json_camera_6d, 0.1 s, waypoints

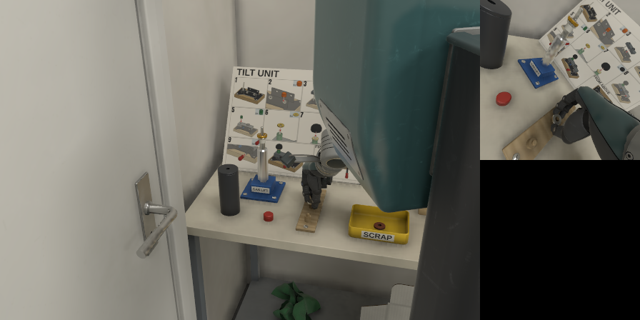R 178 97 1188, 3 87 48, -16 -47 87, 16, tips 15 28 124, 24 60 126, 6 59 126, -10 41 62, -21 40 56. Base. Camera 666, -4 -89 -46
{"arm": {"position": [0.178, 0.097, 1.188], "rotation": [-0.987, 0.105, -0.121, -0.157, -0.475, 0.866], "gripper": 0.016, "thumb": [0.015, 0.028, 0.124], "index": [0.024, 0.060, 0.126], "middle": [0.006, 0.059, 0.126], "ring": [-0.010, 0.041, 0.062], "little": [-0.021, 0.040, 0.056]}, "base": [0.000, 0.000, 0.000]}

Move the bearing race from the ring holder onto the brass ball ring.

{"arm": {"position": [0.178, 0.092, 1.185], "rotation": [-0.987, 0.100, -0.124, -0.157, -0.475, 0.866], "gripper": 0.001, "thumb": [0.015, 0.035, 0.123], "index": [0.023, 0.055, 0.124], "middle": [0.006, 0.057, 0.125], "ring": [-0.010, 0.042, 0.059], "little": [-0.021, 0.041, 0.055]}, "base": [0.000, 0.000, 0.000]}
